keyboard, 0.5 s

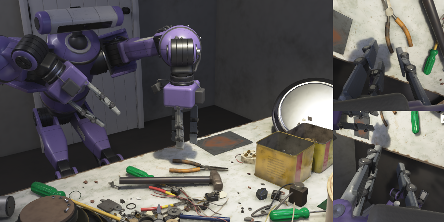R -179 343 941, 62 74 25, -67 67 -31, 40. L 35 427 949, 0 100 1, -31 0 -95, 34. Camera 505, -1 34 94, 100 2 0

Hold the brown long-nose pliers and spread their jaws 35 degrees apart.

L> f5 s1
